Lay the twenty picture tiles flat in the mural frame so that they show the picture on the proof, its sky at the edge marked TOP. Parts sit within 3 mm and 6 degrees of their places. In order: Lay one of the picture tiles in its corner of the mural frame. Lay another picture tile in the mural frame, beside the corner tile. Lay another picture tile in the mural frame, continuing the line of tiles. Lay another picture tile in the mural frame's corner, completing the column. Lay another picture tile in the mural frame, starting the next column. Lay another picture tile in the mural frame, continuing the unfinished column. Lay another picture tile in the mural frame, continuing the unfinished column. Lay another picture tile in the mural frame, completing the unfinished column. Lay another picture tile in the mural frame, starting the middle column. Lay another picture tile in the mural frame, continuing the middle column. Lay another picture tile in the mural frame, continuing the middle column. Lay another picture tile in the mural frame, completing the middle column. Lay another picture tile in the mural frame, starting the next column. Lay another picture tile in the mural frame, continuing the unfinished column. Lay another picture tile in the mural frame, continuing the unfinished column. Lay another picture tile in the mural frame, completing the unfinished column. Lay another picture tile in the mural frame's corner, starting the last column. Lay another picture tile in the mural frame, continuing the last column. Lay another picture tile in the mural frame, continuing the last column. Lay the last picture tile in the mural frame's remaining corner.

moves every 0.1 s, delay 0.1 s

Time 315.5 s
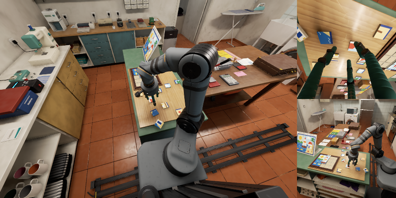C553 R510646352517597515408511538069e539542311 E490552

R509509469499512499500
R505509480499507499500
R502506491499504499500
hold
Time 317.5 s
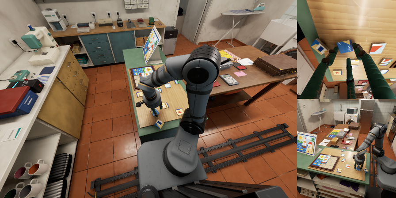C553 R513652340521597512416512553056e540543309 E490552

R494488515499494500500
R488492529499489501500
R482493542499484501500
R478494551500481502500
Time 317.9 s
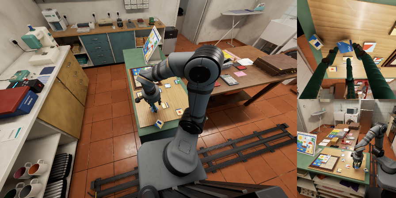C553 R510647349519597512410512542056e537544314 E490552

R476494556501479502500
R476495558501478502500
R475496557501478501500
R475496557502478501500
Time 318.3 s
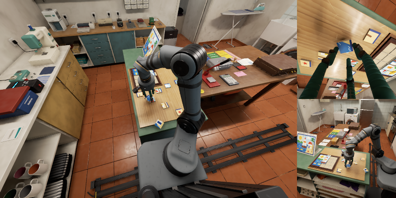C553 R499645373512598515401510512056e528548326 E490552

R475497557503478501500
R475498557503478501500
R474498557503478501500
R473499556504478501500
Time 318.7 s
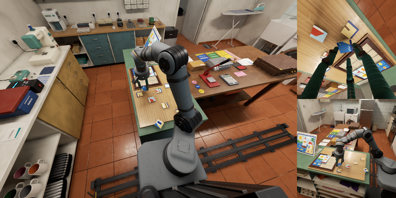C553 R488644397505598519402509480056e519556340 E490552

R474500556504478501500
R474501556505478500500
R474501555505479500500
R476502550505481500500
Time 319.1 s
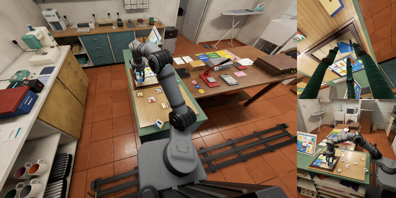C553 R477644420497597523414510450056e509569355 E490552

R479504543505483500500
R485506531504488500500
R490507519503493500500
R495505509
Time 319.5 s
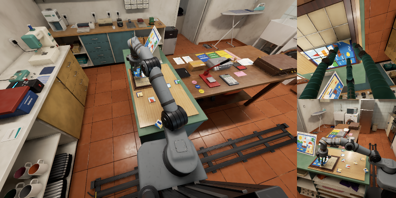C553 R470647436492596526427512433056e502583364 E490552

hold
R500499501501500500500
hold
hold
